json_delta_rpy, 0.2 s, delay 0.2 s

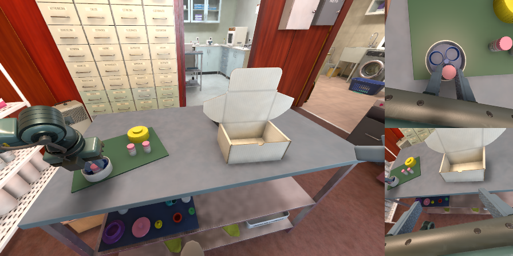R 282 -298 261, 68 41 -60, 41 -90 -15, 110. L 415 309 62, 33 9 -94, 26 -96 0, 25. Base. Head 0 34. Camera 118 0 408, 83 0 -57, 0 -100 0

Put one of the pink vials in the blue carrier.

{"left": {"grip": 0.34}}
